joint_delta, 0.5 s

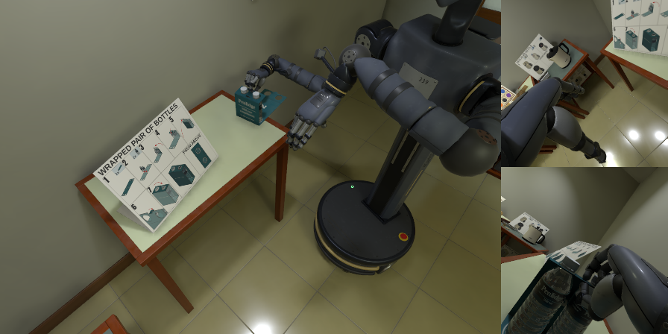R joints -1 22 66 80 98 -90 -80, 389 -551 130, 72 31 -62, 57 24 79, 0, tips 18 39 107, 19 56 106, 6 45 63, -10 43 56, -22 42 51. L joints 106 16 -81 102 70 -97 84, 508 -23 382, 0 0 -100, -100 0 0, 96, tips 15 12 123, 21 -106 124, 4 -106 125, -13 -107 122, -28 -104 102. Torso joints 732. Base. Camera 928 425 981, -29 -56 -78, -86 51 -5

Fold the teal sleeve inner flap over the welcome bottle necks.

R516489502471517495467501t501510493i501492497m500500500r500500500l501499501 L500499500498500500499500 B500500500
